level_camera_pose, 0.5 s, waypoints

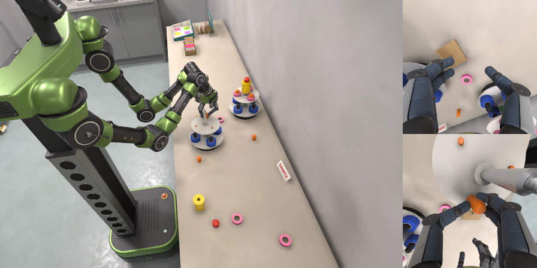R -31 891 970, -12 99 -7, -97 -13 -22, 8, tips 0 -6 137, 12 20 146, -12 17 146. L -56 911 1146, 0 100 0, 58 0 81, 56, tips 0 37 145, 12 -36 147, -12 -36 147. Base. Camera 1044, -5 73 68, 100 7 0
R492723493488599493403487478008t500500500i500500500m500500500 L486728537500600500558500581056t500500500i500500500m500500500 B500500500

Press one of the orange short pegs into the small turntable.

R492726492487599492403486478000t500524487i500467484m500468484 L486728537500600500558500581057
